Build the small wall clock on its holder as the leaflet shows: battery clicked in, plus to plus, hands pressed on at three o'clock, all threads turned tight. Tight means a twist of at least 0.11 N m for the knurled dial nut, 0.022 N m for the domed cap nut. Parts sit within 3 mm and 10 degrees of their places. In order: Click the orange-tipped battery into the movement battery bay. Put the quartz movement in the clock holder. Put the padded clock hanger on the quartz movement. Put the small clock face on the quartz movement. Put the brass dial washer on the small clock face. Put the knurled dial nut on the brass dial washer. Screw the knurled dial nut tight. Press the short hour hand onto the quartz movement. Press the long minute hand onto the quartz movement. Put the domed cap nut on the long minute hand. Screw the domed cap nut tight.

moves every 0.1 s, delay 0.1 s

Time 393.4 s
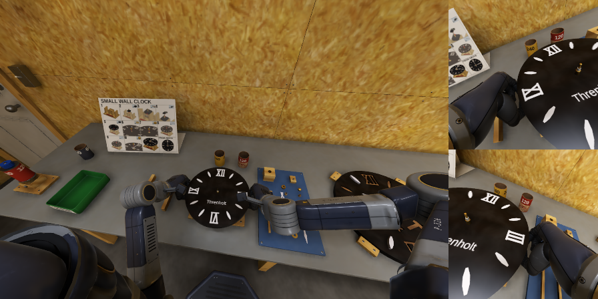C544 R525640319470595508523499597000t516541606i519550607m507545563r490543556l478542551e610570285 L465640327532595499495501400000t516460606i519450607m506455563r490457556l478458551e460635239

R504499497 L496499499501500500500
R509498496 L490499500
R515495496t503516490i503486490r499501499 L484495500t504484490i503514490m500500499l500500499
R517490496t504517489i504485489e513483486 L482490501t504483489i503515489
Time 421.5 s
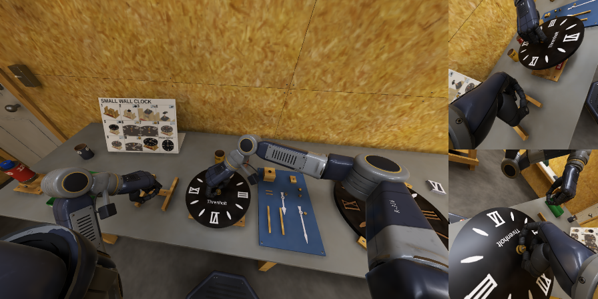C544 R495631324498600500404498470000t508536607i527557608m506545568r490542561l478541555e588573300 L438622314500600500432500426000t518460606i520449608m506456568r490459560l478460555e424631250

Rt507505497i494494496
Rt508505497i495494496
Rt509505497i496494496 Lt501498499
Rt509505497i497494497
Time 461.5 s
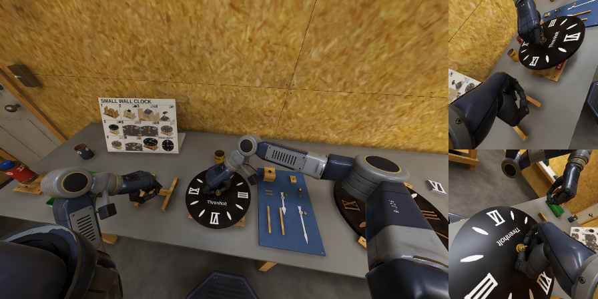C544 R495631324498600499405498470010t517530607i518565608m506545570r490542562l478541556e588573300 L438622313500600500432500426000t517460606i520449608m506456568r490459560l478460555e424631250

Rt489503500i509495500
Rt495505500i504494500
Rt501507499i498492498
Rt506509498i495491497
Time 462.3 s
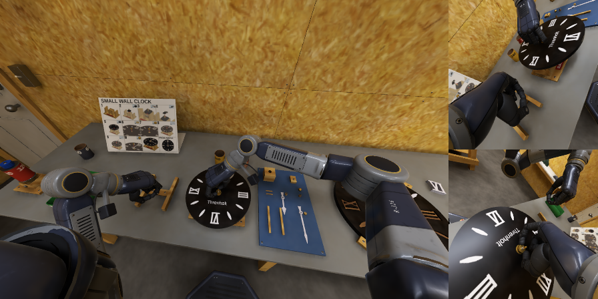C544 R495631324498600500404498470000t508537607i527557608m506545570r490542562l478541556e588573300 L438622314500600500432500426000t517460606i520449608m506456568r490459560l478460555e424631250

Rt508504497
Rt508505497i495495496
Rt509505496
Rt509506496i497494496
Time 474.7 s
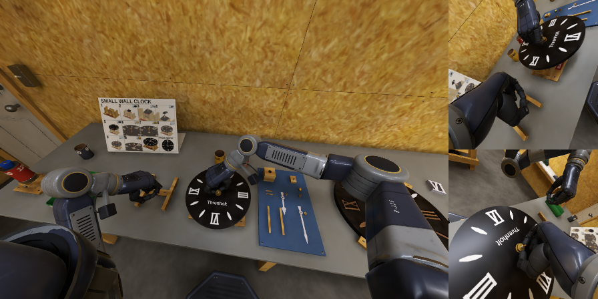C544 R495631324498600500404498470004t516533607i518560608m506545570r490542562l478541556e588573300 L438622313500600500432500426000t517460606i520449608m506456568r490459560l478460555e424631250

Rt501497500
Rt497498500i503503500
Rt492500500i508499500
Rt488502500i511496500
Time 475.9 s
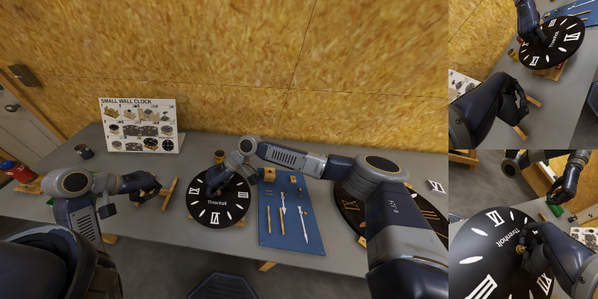C544 R495631324498600500404498470000t508537607i527557609m506545570r490542562l478541556e588573300 L438622314500600500432500426000t517460606i520449608m506456568r490459560l478460555e424631250

Rt508504497i496494496
Rt509505497i496495496
Ri497494496
Rt508506496i497494496
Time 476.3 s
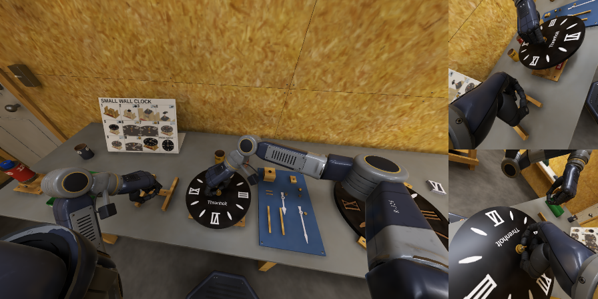C544 R495631324498600500404498470002t511534607i522559609m506545570r490542562l478541556e588573300 L438622313500600500432500426000t517460606i520449608m506456568r490459560l478460555e424631250

Rt507507496
Rt504498499i498501499
Rt503498499i499504500
Rt502497499i499505500
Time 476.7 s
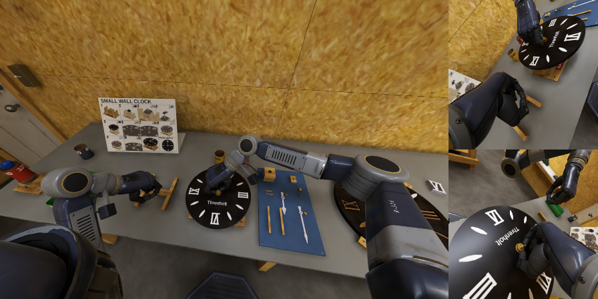C544 R495631324498600500404498470004t516533607i518560608m506545570r490542562l478541556e588573300 L438622313500600500432500426000t517460606i520449608m506456568r490459560l478460555e424631250

Rt499498500i501504500
Rt494499500i506501500
Rt489501500i510497500
Rt488503500i510495500
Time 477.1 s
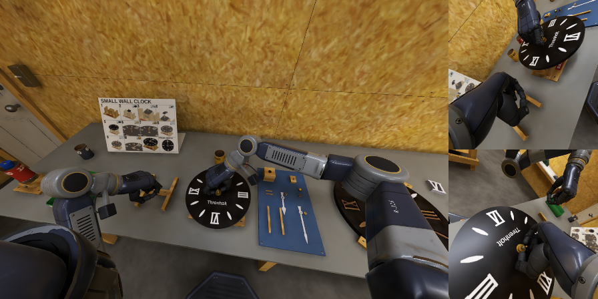C544 R495632324498600499405498470010t516530606i519565608m506545570r490542562l478541556e588573300 L438622313500600500432500426000t517460606i520449608m506456568r490459560l478460555e424631250

Rt493504500i505494499
Rt500506499i499493498
Rt506509498i496491497
Rt507509498i495491497
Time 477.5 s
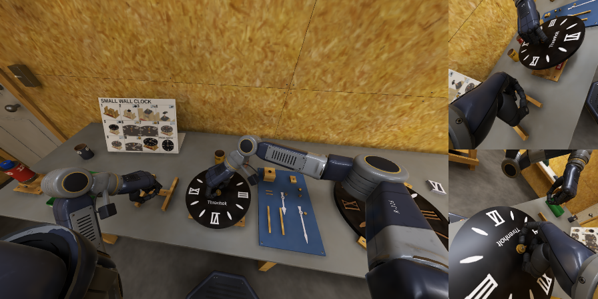C544 R495632324498600499405498470003t505534606i528558608m506545570r490542562l478541556e588573300 L438622314500600500432500426000t517460606i520449608m506456568r490459560l478460555e424631250

Rt506505499i496494498
Rt506505498i495494497
R501501499t507504497
Rt508505497i495494496
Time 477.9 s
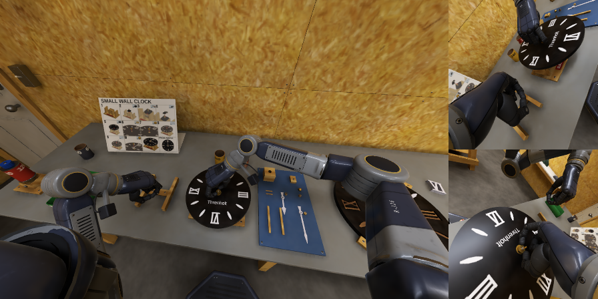C544 R495631324498600500404498470000t508536607i526557609m506545570r490542562l478541556e588573300 L438622314500600500432500426000t517460606i520449608m506456568r490459560l478460555e424631250

Rt508505497i495494496
Rt509506497i495494496
Rt509507496
Rt507507496i499493496
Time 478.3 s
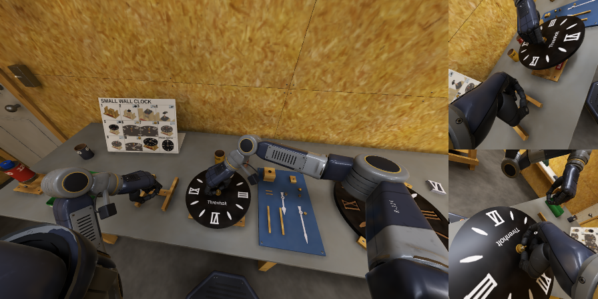C544 R495631324498600500404498470004t513534607i520560609m506545570r490542562l478541556e588573300 L438622314500600500432500426000t517460606i520449608m506456568r490459560l478460555e424631250

hold
Rt502504497i501496497
Rt502500498i500502499
Rt501497499i499505500
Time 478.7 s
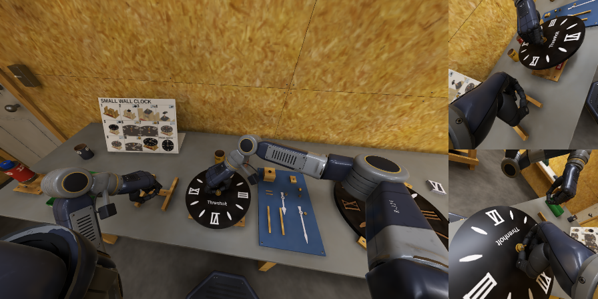C544 R495631324498600500404498470005t517533607i518559608m506545570r490542562l478541556e588573300 L438622313500600500432500426000t517460606i520449608m506456568r490459560l478460555e424631250

hold
hold
Rt500499500
Ri501501500
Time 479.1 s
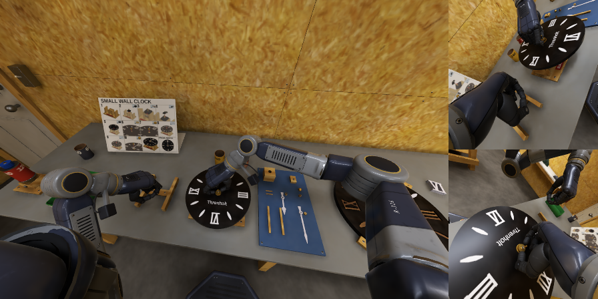C544 R495632324498600499405498470010t518530606i518564608m506545570r490542562l478541556e588573300 L438622313500600500432500426000t517460606i520449608m506456568r490459560l478460555e424631250

Ri500500499
Ri500501500m500499502r500500502l500500501
Rt500499501m500499504r500498504l501499503
Rt500498501i500501500m500499504
Rr500499503l501499502 Lt501491495i501508494r500500501
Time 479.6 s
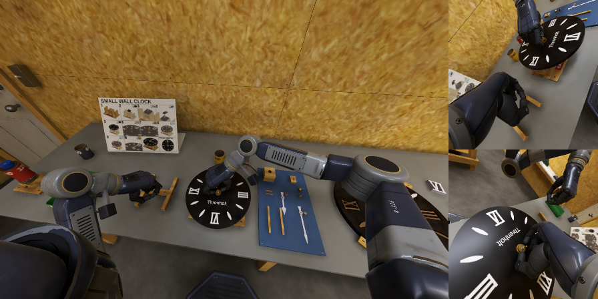C544 R495632324498600499405498470010t518529606i518565608m506544572r490541564l479540558e588574300 L438622313500600500432500426000t517460606i520449608m506456568r490459560l478460555e424631250

R502500498t500499500 Lt503485490i503514489m500500499r500500499
Lt503482488i503517487m500500498r500499498l501499498
Li503516488m500500497
R501500499499500500500 Lm500500497r500499497
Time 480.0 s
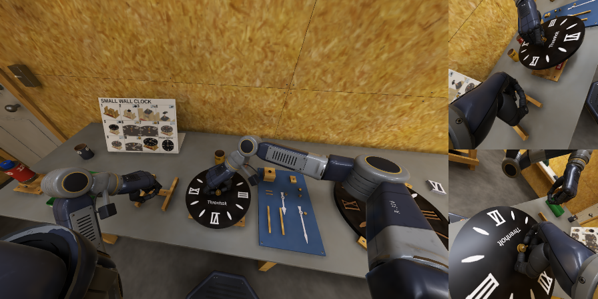C544 R495632324498600500404498470012t518528607i518566608m506544574r490540566l479539560e588574300 L438622314500600500432500426000t517459605i520450607m506456567r490458559l478459554e424631250

Ll500499498
Lt503488492i503511491m500500497r500499498
Rt500505500i500495500 Lt502492495i502508494r500499498l500499498
Lt503487491i503512490m500499498r500499498l500499498
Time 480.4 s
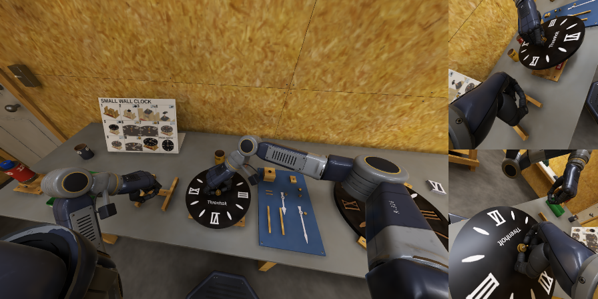C544 R495632324498600498405498470012t518528607i518566608m506544574r490540566l479539560e588574300 L438622313500600500432500426000t516459605i519450607m507456563r490457557l478458551e424631250

Lt504484489i504515488l500500499
Rt500499500i501495500 Lt504483489i504516488
Rt500499499i500498499r500500499
Rt500502498i501496498m500500498r500500498l500500498 Ll500500501
Rt500506497i501495497m500500497r500500497 Lm500500501r500500501
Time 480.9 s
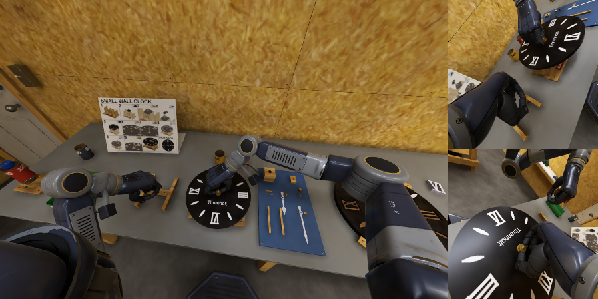C544 R495632324498600498404498470007t518530607i518561608m506544574r490540566l479539559e588574300 L438622314500600500432500426000t516459605i519450608m507455562r490457555l478458550e424631250

Rm500500497r500500497l501500497
Rt501506498i501494497m500500497r500500497
Ri501493497m500500497r500500497l501500498
Rm500500497r500500497l500500498
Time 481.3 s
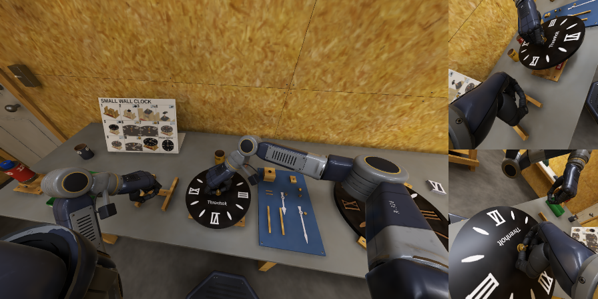C544 R495632324498600499404498471005t518532606i518560608m507544570r490540562l479539556e588574300 L438622313500600500432500426000t516459605i519450608m507455563r490457556l478458551e424631250

Rm500500497r500500497l500500498
hold
Rm500500497r500501497l500501498
hold
Rm500500497l500501498
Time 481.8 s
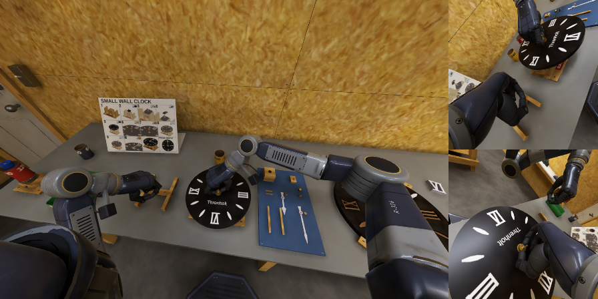C544 R495632324498600499404498470005t518532606i518560608m507544566r491541558l479540553e588574300 L438622313500600500432500426000t516459605i519450608m507455563r490457556l478458551e424631250

hold
Rm500501498r499501499l500501498
hold
hold
Rr500501499
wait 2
Rt501504498i501498498m500500501r500499501l500500501
Rt500498500i500504500m500500502r500499502l500499502
Rt499497500i501505500m500500503r500499503
